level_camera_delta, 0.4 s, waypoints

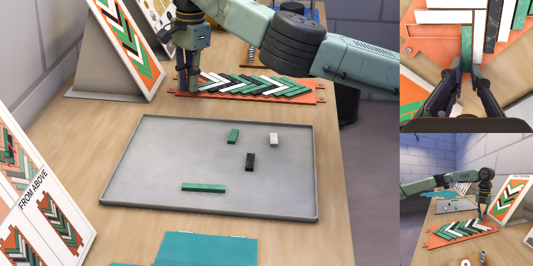R -18 559 1324, 0 100 -1, 60 -1 -80, 14. Base. Camera 586, 0 46 89, 100 -1 0

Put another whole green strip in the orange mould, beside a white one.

R500501500500500500515
